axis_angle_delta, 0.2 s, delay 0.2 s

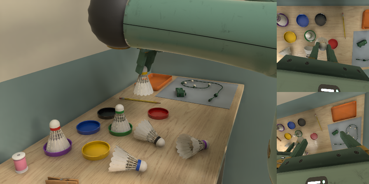R 567 -235 335, 18 0 -98, -1 -100 -1, 110. L 517 -25 190, 34 -9 -94, -26 -96 0, 25. Camera 214 593 371, 43 -83 -35, -89 -46 -1

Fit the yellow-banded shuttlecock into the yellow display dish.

right position: 0.0 0.0 0.0
left position: 2.2 10.3 0.0; rotation: 0.76 0.58 0.30 0.4; gripper: 2.2
